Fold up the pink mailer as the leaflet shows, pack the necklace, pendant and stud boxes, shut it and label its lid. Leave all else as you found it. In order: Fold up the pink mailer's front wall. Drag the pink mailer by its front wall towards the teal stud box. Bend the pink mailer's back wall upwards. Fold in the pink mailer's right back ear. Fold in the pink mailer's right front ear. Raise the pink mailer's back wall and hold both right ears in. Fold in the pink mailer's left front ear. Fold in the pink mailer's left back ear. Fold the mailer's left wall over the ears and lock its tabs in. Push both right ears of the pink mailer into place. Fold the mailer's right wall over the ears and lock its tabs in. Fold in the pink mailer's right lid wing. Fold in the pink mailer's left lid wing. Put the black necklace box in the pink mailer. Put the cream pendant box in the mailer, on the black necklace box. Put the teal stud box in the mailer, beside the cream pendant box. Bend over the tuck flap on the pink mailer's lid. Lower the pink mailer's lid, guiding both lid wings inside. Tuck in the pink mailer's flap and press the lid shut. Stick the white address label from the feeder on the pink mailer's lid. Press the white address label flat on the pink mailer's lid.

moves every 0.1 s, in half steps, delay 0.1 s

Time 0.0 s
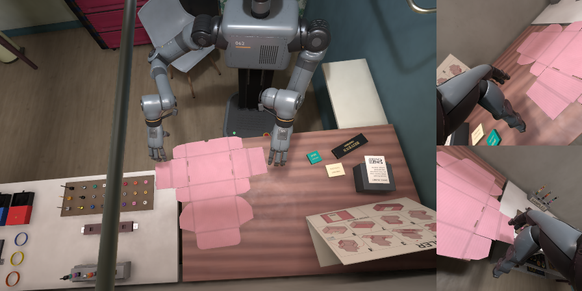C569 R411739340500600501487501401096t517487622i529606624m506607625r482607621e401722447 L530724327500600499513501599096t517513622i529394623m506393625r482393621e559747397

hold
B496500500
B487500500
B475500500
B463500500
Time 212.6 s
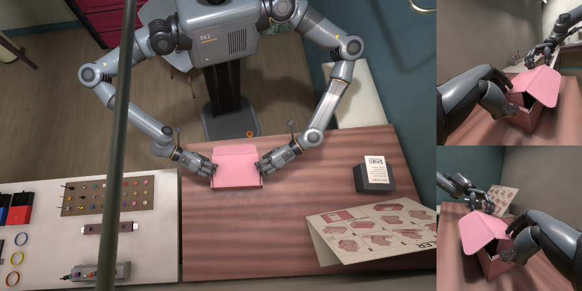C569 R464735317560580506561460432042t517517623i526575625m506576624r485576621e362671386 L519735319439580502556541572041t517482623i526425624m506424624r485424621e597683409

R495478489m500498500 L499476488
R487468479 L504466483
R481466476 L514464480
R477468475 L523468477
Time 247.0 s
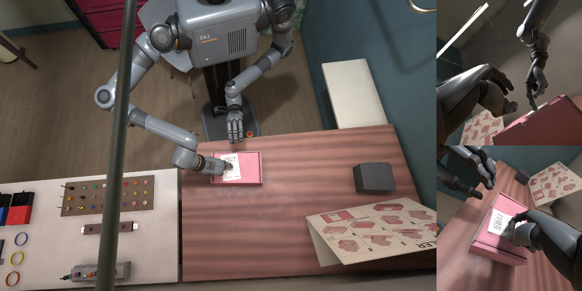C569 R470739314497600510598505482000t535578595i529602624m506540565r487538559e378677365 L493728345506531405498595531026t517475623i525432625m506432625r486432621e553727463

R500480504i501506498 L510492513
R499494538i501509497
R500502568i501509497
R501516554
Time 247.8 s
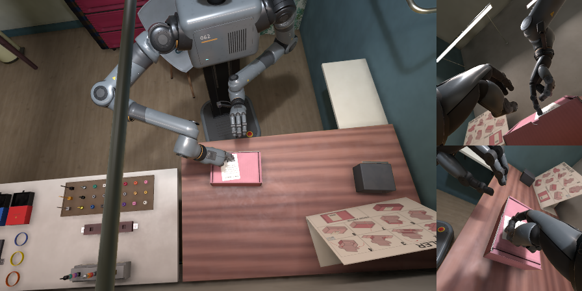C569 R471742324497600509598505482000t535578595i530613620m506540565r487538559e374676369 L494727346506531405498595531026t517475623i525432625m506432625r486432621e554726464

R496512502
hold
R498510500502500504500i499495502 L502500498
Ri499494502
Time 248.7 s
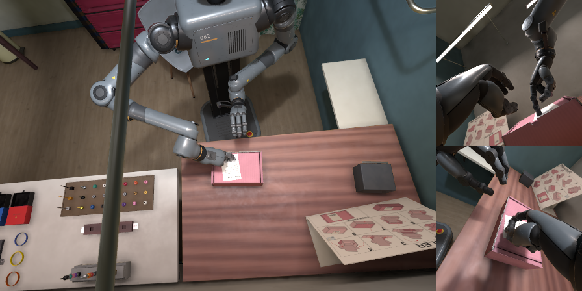C569 R471740325497599510598505482000t535578595i529608622m506540565r487538559e374674369 L494727346506531405498595531037t517480623i526426625m506426625r485426621e554726464

R455452496495500495500i500502499
R435470492495500489500i500504498
R422488488492500485500
R418498486490502483500i500502499
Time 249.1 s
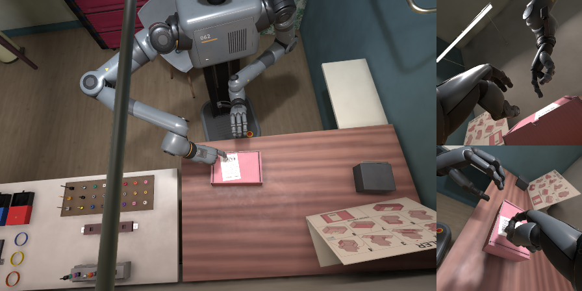C569 R462732323502600506598499482000t535578595i529608621m506540565r487538559e367667375 L494727346506531405498595531046t517485623i526422625m506422625r485421621e554726464

R418502486492502481500
R418502486492502483500
R424500487490500485500
R453500494495500491500
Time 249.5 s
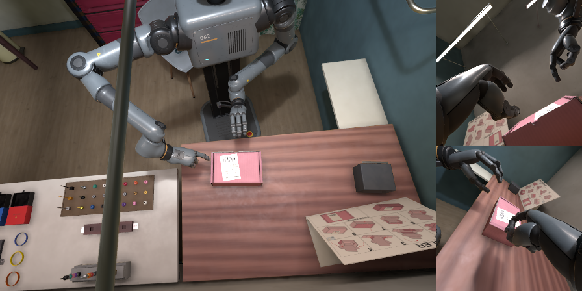C569 R442732320517599498597483481000t535578595i529610620m506540565r487538559e360655389 L494727346506531405498595531047t517485623i526422625m506422625r485421621e554726464

R486500498500500496500
hold
hold
hold
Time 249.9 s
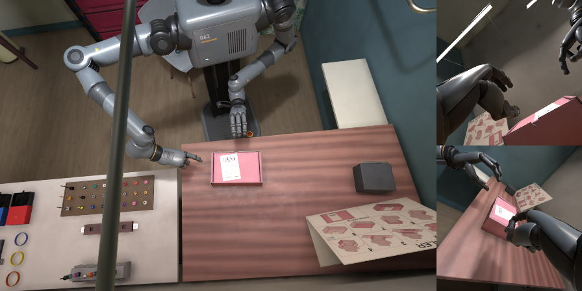C569 R439732319520598496596479482000t535578595i529610620m506540565r487538559e360654389 L494727346506531405498595531047t517485623i526422625m506422625r485421621e554726464

hold
hold
L500500502
hold
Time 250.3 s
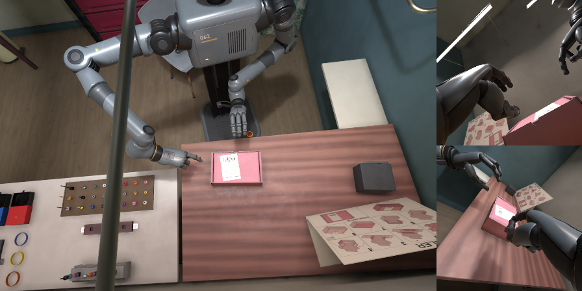C569 R439732319520598497596479482000t535578595i529610620m506540565r487538559e360654389 L494727346506531405498595531047t517485623i526422625m506422625r485421621e554726464

hold
hold
R537504509502500504500
R575510517505498509500
R589512521505498511500
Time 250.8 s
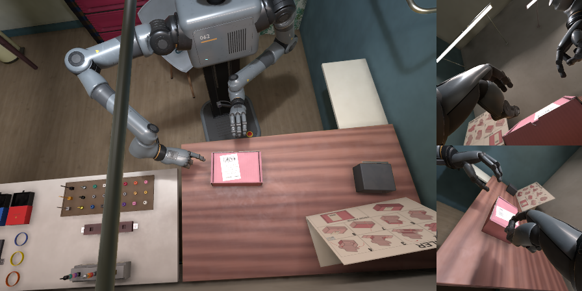C569 R444733321518598498597482482000t535578595i529610620m506540565r487538559e360656388 L494727347506531405498595531047t517485623i526422625m506422625r485421621e554726465

R585512520505498511500
R574514515508498515500e526538452
R564518510510500519500
R547520504508500519500
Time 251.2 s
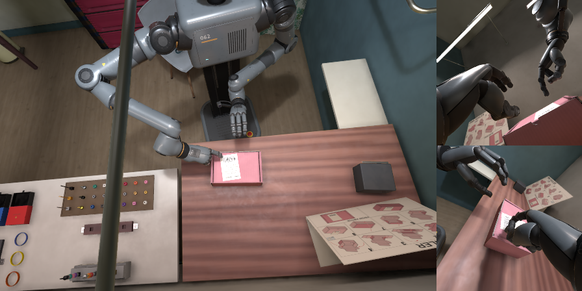C569 R461736324507600504598494482000t535578595i529610620m506540565r487538559e365665379 L494727347506531405498595531047t517485623i526422625m506422625r485421621e554726465

R532522502508498517500 L500500500
R518522502505498509500
R508524501502500504500
R502524500
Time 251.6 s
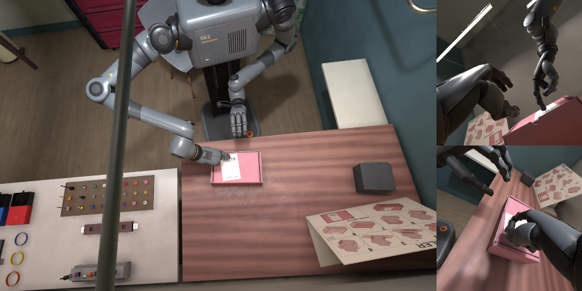C569 R467741325496599510598506483000t535578595i530610620m506540565r487538559e372673370 L494727347506531405498595531047t517485623i526422625m506422625r485421621e554726465

R500522502
R498522502i500498501
Ri500497502
Ri499493504
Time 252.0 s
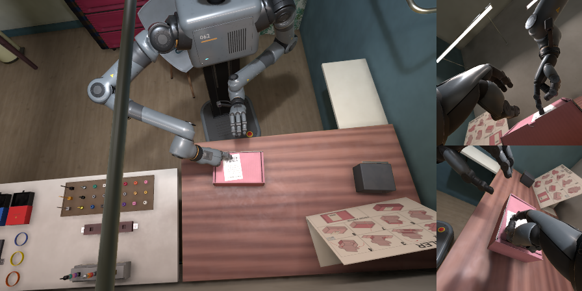C569 R468743325499600509598503483000t535578595i530617617m506540565r487538559e372674370 L494727347506531405498595531047t517485623i526422625m506422625r485421621e554726465

Ri499490504
R496512500i499493503
R496496500i499491504
R494474501i499491504
R496468499i499490504
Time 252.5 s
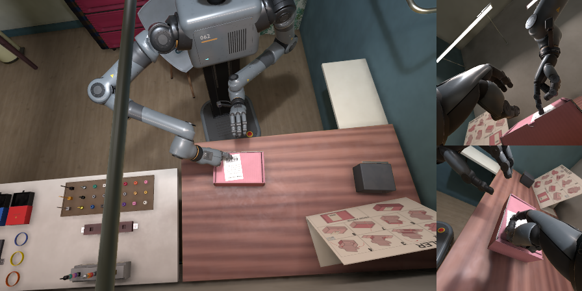C569 R468742325498600510598503483000t535578595i530615619m506540565r487538559e372674370 L494727347506531405498595531047t517485623i526422625m506422625r485421621e554726465

R500474498i500497501
R505488475i500502499
R508500438
R509514442
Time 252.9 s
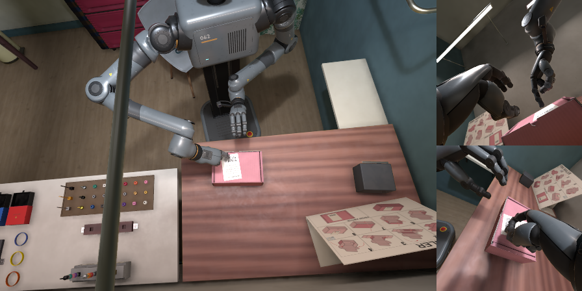C569 R467737323496599510598505483000t535578595i529607622m506540565r487538559e373672369 L494727347506531405498595531047t517485623i526422625m506422625r485421621e554726465

R505528473
R500532498498500500500
R499528504
R497526504
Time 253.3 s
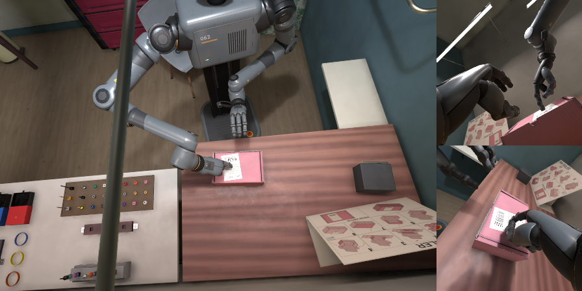C569 R469741315497599510598505483000t535578595i530612620m506540565r487538559e377676366 L494727347506531405498595531047t517485623i526422625m506422625r485421621e554726465

R498522502
R498502500
R498478500
R498468502i499493503
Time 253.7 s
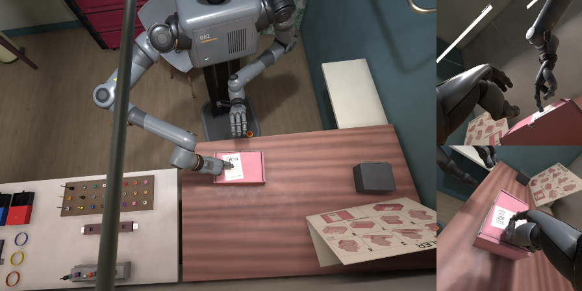C569 R469742315499600509598503483000t535578595i530615619m506540565r487538559e377677366 L494727347506531405498595531047t517485623i526422625m506422625r485421621e554726465

R500472502
R501486476i500499500
R504500439i500501499
R507516441
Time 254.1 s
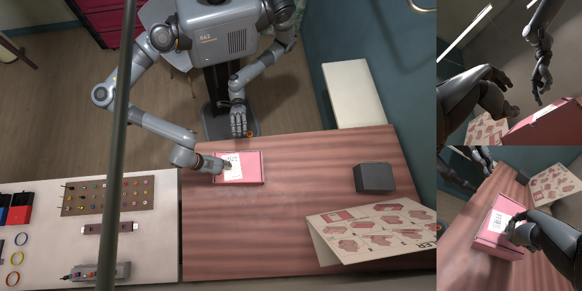C569 R469737311496599509598505483000t535578595i529608621m506540565r487538559e380676363 L494727347506531405498595531047t517485623i526422625m506422625r485421621e554726465

R505528473e518506486
R500530498i500501500e506506497
R499526504
R497526504
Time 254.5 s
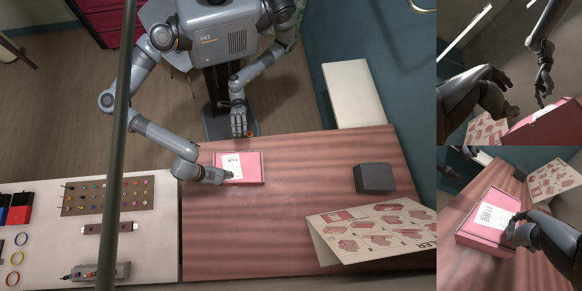C569 R470741305497600509598504483000t535578595i530613619m506540565r487538559e382678361 L494727347506531405498595531047t517485623i526422625m506422625r485421621e554726465

hold
hold
hold
Ri499493503
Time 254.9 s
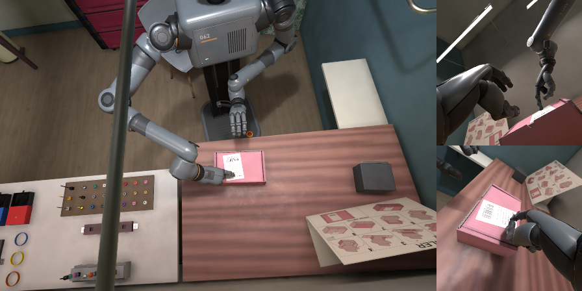C569 R470742306500600509598502483000t535578595i530616618m506540565r487538559e382678362 L494727347506531405498595531047t517485623i526422625m506422625r485421621e554726465

Ri499492503
Ri499491504 Li500499500
R498498502 L510496501t500506500i501494500m500494500r499494500
R498472502i499490504 L523490505t500512500i501488500m500488500r499489500
R478450505500500504500i499488504 L532488510t500516500i501484500m500484500r499484500
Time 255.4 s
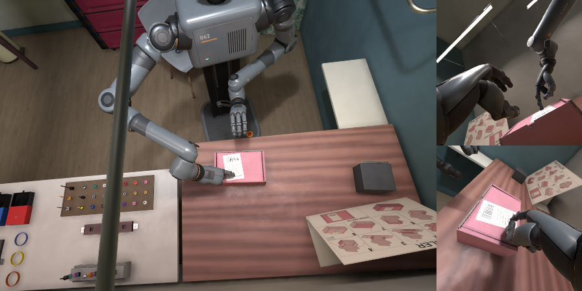C569 R470742306499600509598502483000t535578595i530614619m506540565r487538559e382678362 L494726347506531405498595531049t517486623i527420625m506420625r484420621e555726465

R451440512498500498500i500497501 L534486512t500513500i501488500m500487500r499488500
R424458520495502493500i500503499 L530486514m500493500
R408478524492502487500i501506498 L530486512
R403492526492500483500 L532486510
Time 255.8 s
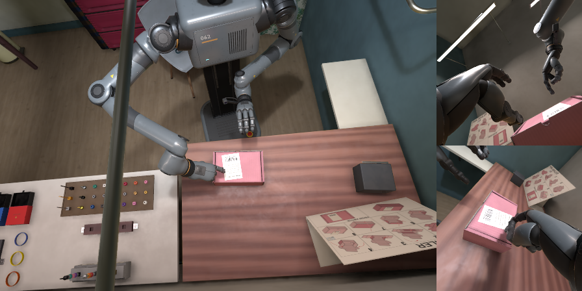C569 R460731308501600507598501482000t535578595i529606622m506540565r487538559e373671368 L502724350506531405498595531082t516502624i528405625m506404625r483404621e560723470

R404496526492500481500 L532486510500498500500
R406496526490502481500 L533486510
R404496526490502483500e473434562 L532488512e528480513
R434496518495500489500e487454538 L521492507
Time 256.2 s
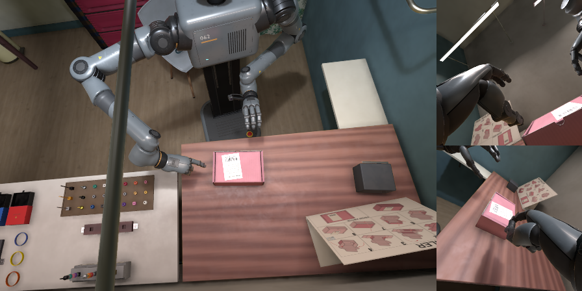C569 R440729313515599499597485482000t535578595i530610620m506540565r487538559e361659385 L508720352506531405498595531083t516503623i528404625m506404625r483404621e564719474

R474498505e497484510 L508496501
hold
L502502498
hold
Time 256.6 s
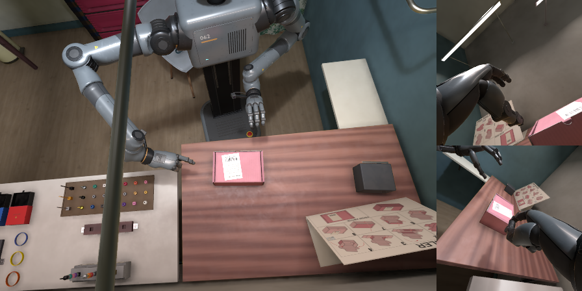C569 R431729316520598496596480483000t535578595i530610620m506540565r487538559e360652390 L511719353506531405498595531083t516503623i528404625m506404625r483404621e567717474

Rt500496504m500499502
Rt498480518i500499501m500497514r500498508
Rt492446531i500496503m500517545r501502534 L500500500
Rt487422524i499493504m500545556r498531557
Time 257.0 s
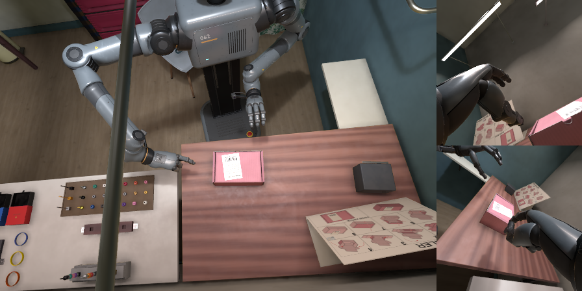C569 R431729316520598497596480483000t535572601i530610621m506538569r487537561e360653390 L511719353506531405498595531083t516503623i528404625m506404625r483404621e567717474

Rt485433510i500497502m500565541r495567551
Rt488458497m500551515r495559527
Rt493482496r497535504
Rm500510499r499515498
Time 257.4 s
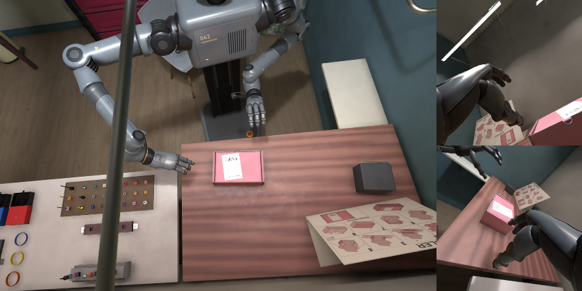C569 R431729316520598497596480483090t520494624i529606624m506597626r484591624e360653390 L511719353506531405498595531083t516503623i528404625m506404625r483404621e567717474

Rt499497499r499510498
hold
hold
hold
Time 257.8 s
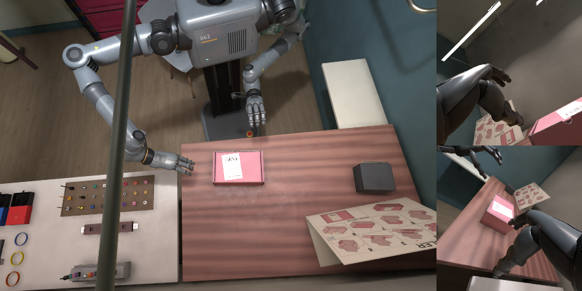C569 R431729316520598497596480483096t517487622i529606623m506606625r482607621e360653390 L511719353506531405498595531083t516503623i528404625m506404625r483404621e567717474

hold
hold
hold
hold
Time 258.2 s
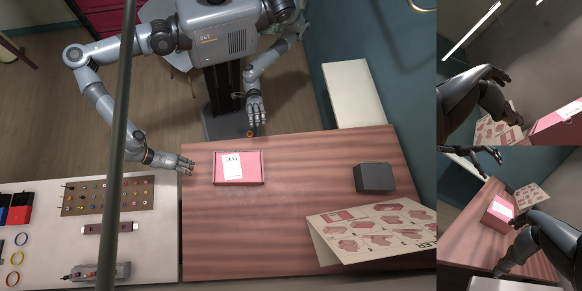C569 R431729316520598497596480483096t517487622i529606623m506607625r482607621e360653390 L511719353506531405498595531083t516503623i528404625m506404625r483404621e567717474

hold
hold
hold
hold
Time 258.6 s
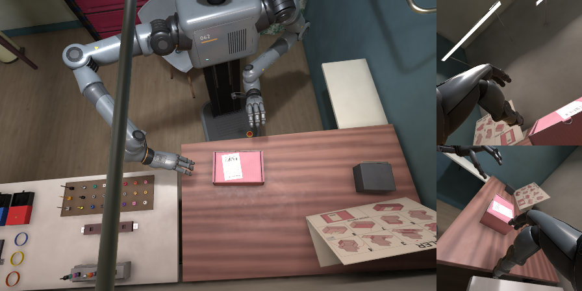C569 R431729316520598497596480483096t517487622i529606623m506607625r482607621e360653390 L511719353506531405498595531083t516503623i528404625m506404625r483404621e567717474

done
